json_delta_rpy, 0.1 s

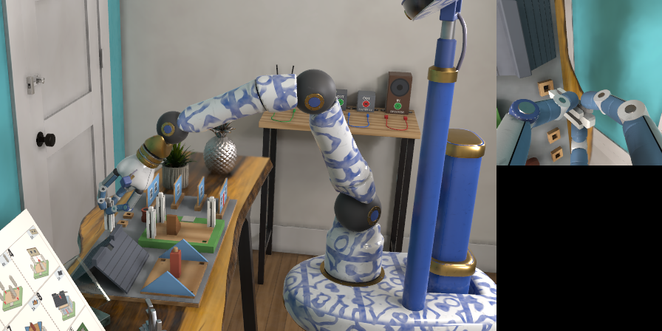R 653 44 114, 61 0 -79, 62 -61 49, 14, tips 0 -10 146, 9 6 146, -22 13 144. Base. Camera 316 1500 753, 1 -94 -34, -100 -2 3

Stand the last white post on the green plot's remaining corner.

{"arm": {"position": {"x": -13.1, "y": 0.0, "z": 20.0}, "grip": 0.00}}
